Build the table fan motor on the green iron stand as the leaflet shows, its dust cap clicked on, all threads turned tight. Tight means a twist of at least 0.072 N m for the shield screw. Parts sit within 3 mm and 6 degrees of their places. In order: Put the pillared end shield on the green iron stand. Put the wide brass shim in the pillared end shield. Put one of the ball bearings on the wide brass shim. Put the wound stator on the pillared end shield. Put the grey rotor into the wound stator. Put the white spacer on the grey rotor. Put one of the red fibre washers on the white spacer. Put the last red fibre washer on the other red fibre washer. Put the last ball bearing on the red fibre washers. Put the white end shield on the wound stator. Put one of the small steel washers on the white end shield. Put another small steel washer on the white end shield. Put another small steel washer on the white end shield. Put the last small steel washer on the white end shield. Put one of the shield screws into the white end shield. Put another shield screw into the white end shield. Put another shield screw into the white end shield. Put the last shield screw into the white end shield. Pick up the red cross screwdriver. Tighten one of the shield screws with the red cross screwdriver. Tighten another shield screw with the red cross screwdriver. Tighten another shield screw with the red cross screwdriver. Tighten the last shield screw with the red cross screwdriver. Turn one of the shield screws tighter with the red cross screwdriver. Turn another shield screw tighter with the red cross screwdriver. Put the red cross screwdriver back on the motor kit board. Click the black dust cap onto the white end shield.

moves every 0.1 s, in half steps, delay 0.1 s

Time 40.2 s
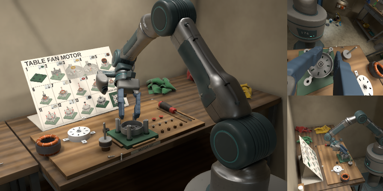C521 R477622509504563423402487484040e521532493

R402496463536484504500
R397502462538484505500
R397504462539484507500
R396506465537482508500
R396508465536482511500
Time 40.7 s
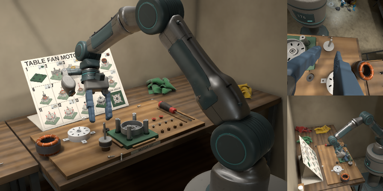C521 R449622499512586450407492464041e508528475

R397510467536484511500
R398510464536484512500
R399512466536484512500
R399514466535482515500
R401516467533484516500
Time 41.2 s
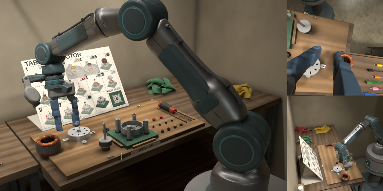C521 R425625492510597478413497450041e499529465

R406516470531484514500
R426516478526488512500
R450514484519492510500
R476508494509496507500
R495502498
